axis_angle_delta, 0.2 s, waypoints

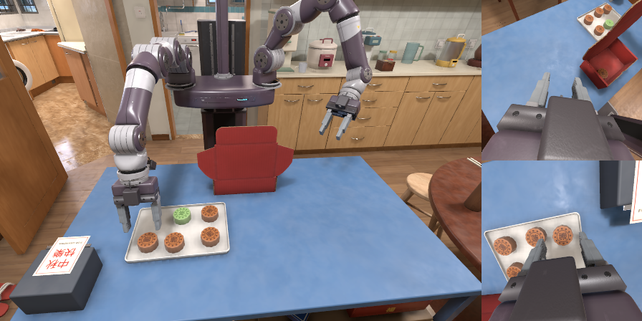R 679 -238 85, 26 1 -96, 1 -100 -1, 66. L 448 331 210, 53 -52 -67, -71 -71 -1, 46. Base. Camera 1124 -35 566, -83 9 -55, 10 100 1

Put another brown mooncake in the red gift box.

right position: 0.0 0.0 -2.0; rotation: -0.90 0.42 -0.15 0.2
left position: 0.0 0.0 0.0
base: 0.0 0.0 0.0
